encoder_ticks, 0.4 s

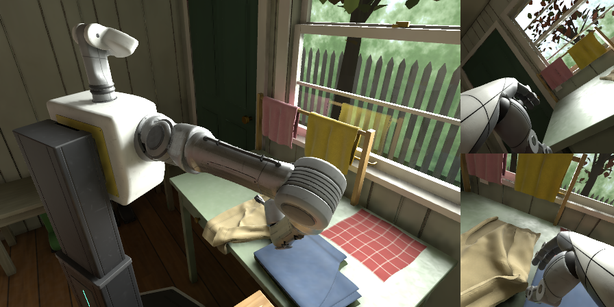R joints -38 93 -26 123 -38 -28 148, 348 -457 881, 18 28 -94, 92 -38 6, 39, tips 14 23 135, 25 78 135, 7 79 135, -11 80 131. L joints 14 57 -111 132 -86 -90 106, 264 157 932, 69 -17 -71, -69 17 -71, 79, tips 11 -4 134, 25 -98 135, 7 -99 135, -11 -99 132. Torso joints 797. Base. Camera -407 -726 1598, 74 49 -46, 54 -84 -2
1617,3104,1747,3442,1614,1733,3728,39,14,23,135,25,78,135,7,79,135,-11,80,131,2205,2694,787,3554,1067,1019,3254,79,11,-4,134,25,-98,135,7,-99,135,-11,-99,132,797,0,0,2048

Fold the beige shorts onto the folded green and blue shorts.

1485,3178,1848,3474,1533,1670,3807,49,13,19,135,25,84,135,7,84,135,-11,84,131,2205,2694,787,3554,1067,1019,3254,79,11,-3,134,25,-98,135,7,-99,135,-11,-98,132,798,0,0,2048
